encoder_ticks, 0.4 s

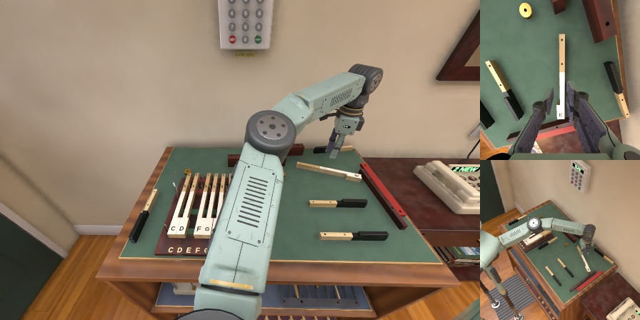R joints 32 109 97 49 71 98 -128, 587 -553 119, -1 1 -100, 73 -69 -1, 23. Torso joints 618. Base. Camera 234 -35 518, 71 -31 -64, -40 -92 0
2409,3285,3150,2605,2856,3162,597,23,618,0,0,2048

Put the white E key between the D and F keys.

2411,3274,3158,2607,2865,3144,587,23,618,0,0,2048
